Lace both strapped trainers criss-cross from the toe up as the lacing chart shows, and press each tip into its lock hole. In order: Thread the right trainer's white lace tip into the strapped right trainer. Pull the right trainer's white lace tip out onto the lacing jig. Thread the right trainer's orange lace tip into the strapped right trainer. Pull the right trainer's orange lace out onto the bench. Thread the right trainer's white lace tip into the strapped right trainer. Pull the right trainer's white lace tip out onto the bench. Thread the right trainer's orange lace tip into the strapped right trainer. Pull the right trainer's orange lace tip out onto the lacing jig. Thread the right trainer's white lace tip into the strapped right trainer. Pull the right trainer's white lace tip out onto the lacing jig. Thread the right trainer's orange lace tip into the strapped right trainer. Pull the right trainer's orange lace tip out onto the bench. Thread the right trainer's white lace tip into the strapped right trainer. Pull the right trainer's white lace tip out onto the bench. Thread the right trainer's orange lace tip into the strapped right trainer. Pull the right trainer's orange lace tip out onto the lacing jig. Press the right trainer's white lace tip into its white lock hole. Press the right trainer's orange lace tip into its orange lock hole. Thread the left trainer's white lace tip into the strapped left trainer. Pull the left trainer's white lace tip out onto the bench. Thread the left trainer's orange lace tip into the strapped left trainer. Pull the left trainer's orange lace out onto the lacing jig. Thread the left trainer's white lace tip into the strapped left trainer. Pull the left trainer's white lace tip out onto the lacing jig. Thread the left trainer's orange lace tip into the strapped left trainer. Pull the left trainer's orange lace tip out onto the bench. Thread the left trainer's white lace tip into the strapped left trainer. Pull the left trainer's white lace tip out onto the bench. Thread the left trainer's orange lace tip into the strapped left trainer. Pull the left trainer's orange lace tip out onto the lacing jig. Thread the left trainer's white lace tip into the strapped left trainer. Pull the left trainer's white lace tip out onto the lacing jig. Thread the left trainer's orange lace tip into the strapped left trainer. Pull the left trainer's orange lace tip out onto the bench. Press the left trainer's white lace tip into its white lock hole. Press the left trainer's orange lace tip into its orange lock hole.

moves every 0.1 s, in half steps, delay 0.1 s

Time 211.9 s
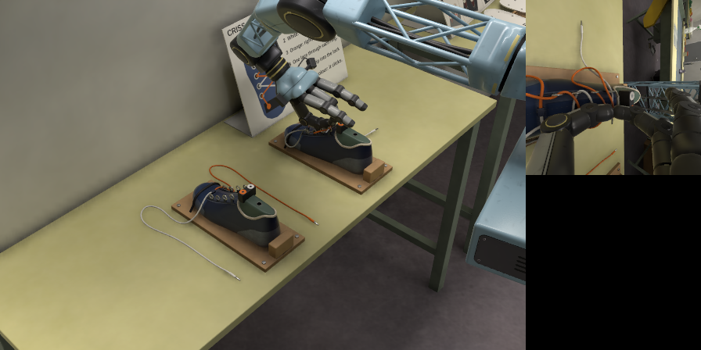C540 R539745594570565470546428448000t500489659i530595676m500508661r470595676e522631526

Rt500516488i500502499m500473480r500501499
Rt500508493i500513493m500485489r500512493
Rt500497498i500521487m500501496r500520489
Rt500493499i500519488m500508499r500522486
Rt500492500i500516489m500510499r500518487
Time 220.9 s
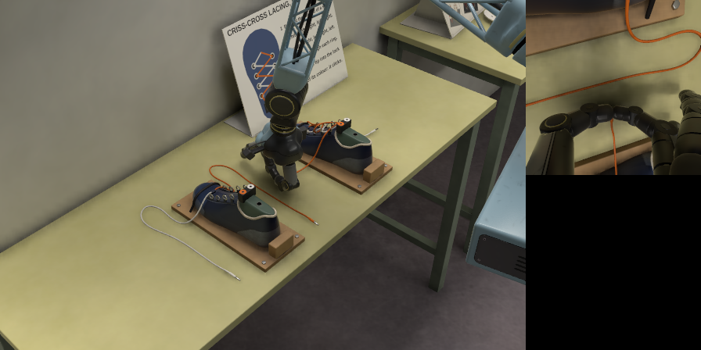C540 R504771572492599514451484585000t500489657i530612667m500507660r470608669e540594535

Rt500510494i500495503m500484489r500498501
hold
Ri500497502m500483488r500496502
Rt500507496i500499501m500488493r500499501
Rt500502499i500501500m500497498r500501500
Rt500499500i500502499m500501500r500502499
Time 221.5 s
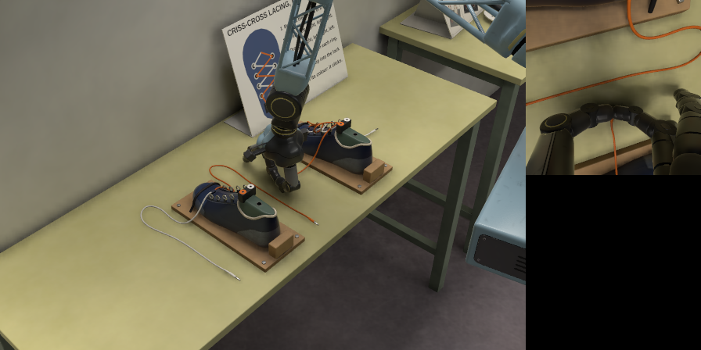C540 R505772572492599514451484585000t500489658i530606671m500507660r470605671e539595535

Ri500501499
Rt500498500m500501500
Rt500498500m500502500
Rt500495500m500504500
Rt500491500i500507495m500508500r500507495
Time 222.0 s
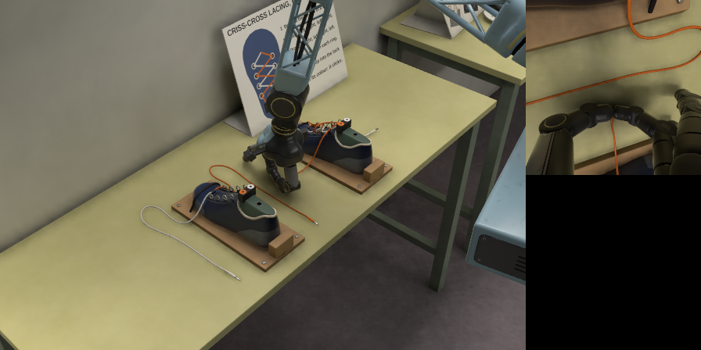C540 R505772572492599514451484585000t500488658i530607670m500508660r470607670e539595535

Rt500490500i500512492r500512492
Rt500491500i500513491r500513491
Rt500493501i500510492r500510492
Ri500507495m500501500r500506495
Rt500497502r500504496
